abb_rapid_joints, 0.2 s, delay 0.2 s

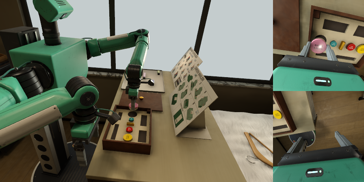R joints 104 83 -88 128 -79 101 -138, 405 -395 1033, 0 0 -100, 9 -100 0, 110. L joints 104 24 -107 116 -84 75 95, 467 36 925, 1 1 -100, 10 -100 -1, 52. Torso joints 587. Base. Camera 608 -749 1469, -14 86 -49, 98 19 4
T_ROB_R: MoveAbsJ [104.3,82.7,-87.9,128.4,-78.6,101.2,-138.4], vmax, fine, tool0;
T_ROB_R: g_MoveTo 109.7;
T_ROB_L: MoveAbsJ [103.6,23.7,-106.6,115.5,-84.2,75.5,94.9], vmax, fine, tool0;
T_ROB_L: g_MoveTo 52.4;
Set_torso [586.8];
Set_base [0.0,0.0,0.0];

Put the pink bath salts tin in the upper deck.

T_ROB_R: MoveAbsJ [104.4,82.7,-87.9,128.4,-78.5,101.2,-138.4], vmax, fine, tool0;
T_ROB_L: MoveAbsJ [103.0,22.2,-106.8,115.3,-84.8,74.6,95.9], vmax, fine, tool0;
T_ROB_L: g_MoveTo 46.6;
